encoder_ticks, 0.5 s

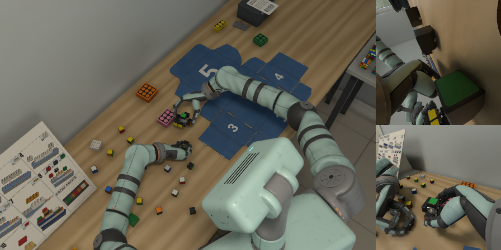R joints 69 42 -54 57 142 -67 4, 613 -99 58, -43 58 -69, 81 59 -1, 50, tips 14 7 105, 20 69 105, 4 69 105. L joints 54 23 -41 75 120 -64 -122, 542 -63 11, 53 -69 -50, 79 61 -1, 8, tips 12 -25 104, 13 -55 105, 6 -38 53. Torso joints 184. Base. Camera -49 247 1185, 47 -26 -84, -49 -87 -1
2833,2524,1438,2699,3661,1283,2097,50,14,7,105,20,69,105,4,69,105,2657,2310,1578,2899,3410,1320,664,8,12,-25,104,13,-55,105,6,-38,53,184,0,0,2048

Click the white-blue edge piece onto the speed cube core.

2833,2524,1439,2699,3661,1284,2097,35,14,36,99,19,53,103,5,54,102,2669,2385,1552,3028,3340,1372,840,17,12,-19,104,13,-59,105,6,-36,59,184,0,0,2048
